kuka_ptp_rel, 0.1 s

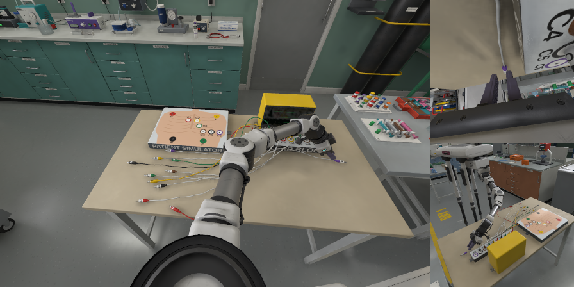R joints 21 74 85 53 68 53 55, 612 -634 865, -32 -64 -70, 91 -42 -2, 17. Torso joints 685. Base. Camera 247 -17 1475, 66 -15 -74, -22 -98 0

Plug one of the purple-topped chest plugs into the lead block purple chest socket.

PTP_REL {A1 2.99, A2 -0.20, A3 -1.10, A4 -4.48, A5 -0.96, A6 1.01, A7 2.77}
